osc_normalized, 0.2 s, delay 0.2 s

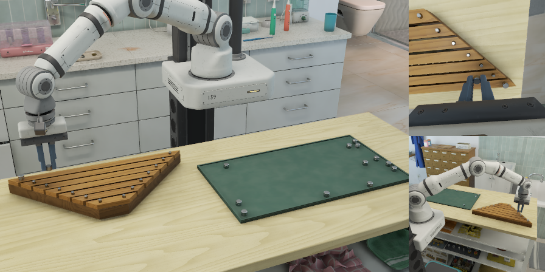R 440 -603 101, 0 0 -100, -1 -100 0, 14. Base. Camera 1626 -635 746, -83 32 -45, 36 93 1

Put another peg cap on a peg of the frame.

[-0.020, -0.051, -0.012, 0.000, 0.000, 0.000, 1.00, 0.000, 0.000, 0.000]
